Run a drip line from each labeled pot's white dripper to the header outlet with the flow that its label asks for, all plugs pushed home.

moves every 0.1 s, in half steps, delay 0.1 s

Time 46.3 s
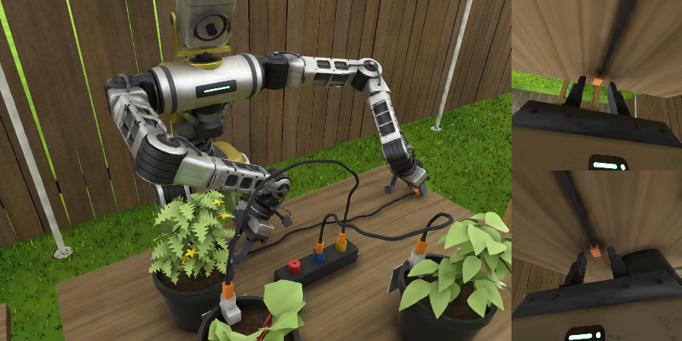C530 R484663422449582474545500411040e454584408 L630662497557577530454500589040e587582541

L500510500
hold
R500502500
hold
R500502500500500500460 L500502500500498500460
hold
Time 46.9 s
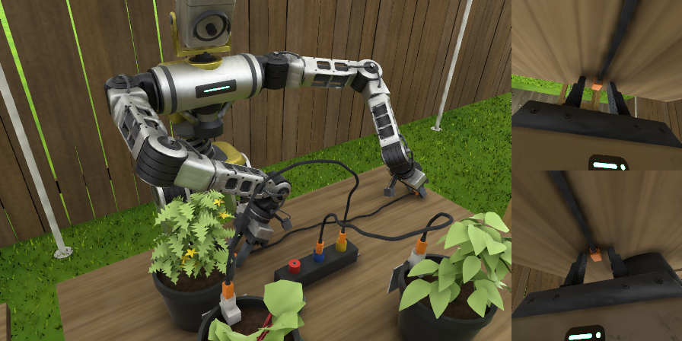C530 R483664422449582474545500411040e454586408 L630664497557576530454500589040e587583540

hold
hold
R502498499 L500498500
R504484501 L498484499
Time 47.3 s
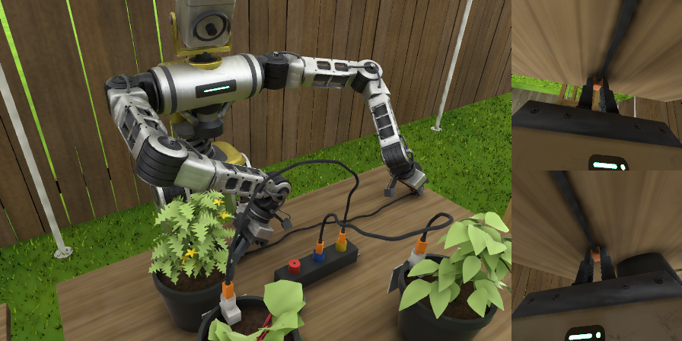C530 R483664422449582475545500411014e454586408 L629664497557576530453500589014e588583540

R507462502 L490466495498500501500
R503436503503502495500e488456489 L478446482493496504500
R494420502507502488500 L462438466486488508500
R480410498514502477500 L444442446477480513500
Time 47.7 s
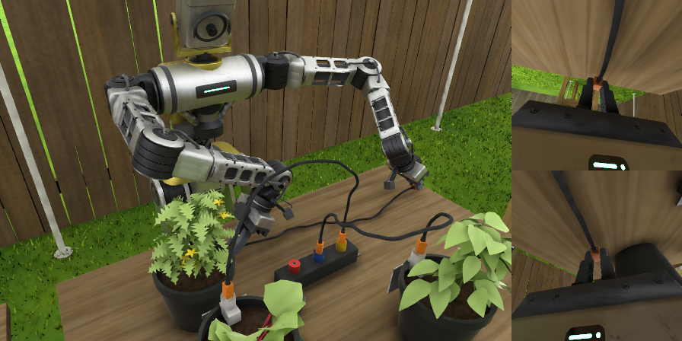C530 R484654423451584476544500410014e453581407 L626656494555579528452502587014e587581542

R467408493516502470500 L429450432471474515500e504482480
R462412491517502468500 L420456424468470518500e505482469
R464420490516502470500 L415460421468470518500
R467430489514502471500 L414468424470474518500
